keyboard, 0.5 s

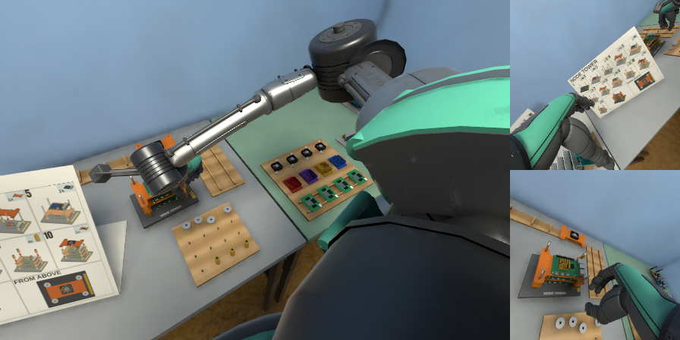R -159 464 363, 2 100 6, -8 -6 100, 23, tips 15 28 124, 23 66 125, 7 66 125, -10 40 66, -22 39 60. L -521 280 -92, 0 100 0, 30 0 -95, 96, tips 15 12 123, 21 -106 124, 4 -106 125, -13 -107 122, -28 -104 102. Base. Head -46 46. Camera 594, 2 74 67, 100 -3 0

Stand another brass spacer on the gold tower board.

R> d54 f35 s88 i1 q4 j2
